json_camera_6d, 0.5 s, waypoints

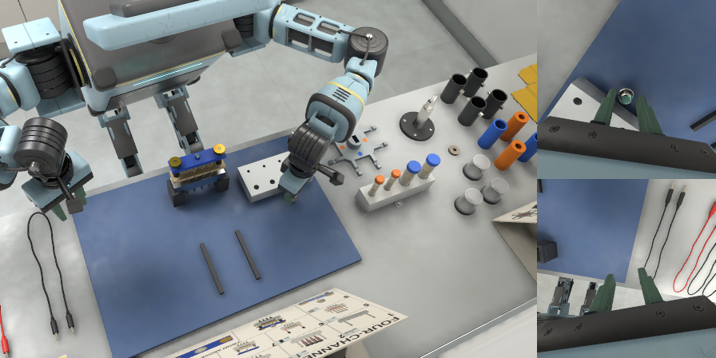R -394 55 957, -12 53 84, -64 61 -47, 38. L 63 36 1192, -11 52 85, -58 66 -48, 33. Base. Camera 1066, 11 -52 -85
{"right": {"position": [-0.394, 0.055, 0.957], "rotation": [0.757, 0.596, -0.268, -0.644, 0.607, -0.467], "gripper": 0.038}, "left": {"position": [0.063, 0.036, 1.192], "rotation": [0.804, 0.550, -0.228, -0.584, 0.656, -0.478], "gripper": 0.033}, "base": [0.000, 0.000, 0.000]}

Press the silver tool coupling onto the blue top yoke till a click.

{"right": {"position": [-0.394, 0.055, 0.957], "rotation": [0.756, 0.596, -0.269, -0.644, 0.606, -0.467], "gripper": 0.038}, "left": {"position": [0.062, 0.038, 1.196], "rotation": [0.803, 0.551, -0.229, -0.586, 0.654, -0.479], "gripper": 0.010}, "base": [0.000, 0.000, 0.000]}
